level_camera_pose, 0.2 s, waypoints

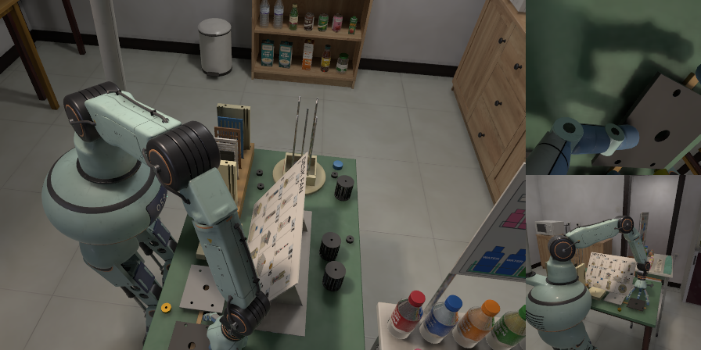R -89 1026 388, -31 95 4, -94 -31 11, 108, tips 0 16 128, 74 43 145, -74 43 145. Base. Camera 1041, 2 72 70, 100 -3 0
R478756347469595504406469511108t500500500i500500500m500500500 B500500500

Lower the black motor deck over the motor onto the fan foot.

R478756347469595504406469511095i491495503m509495503
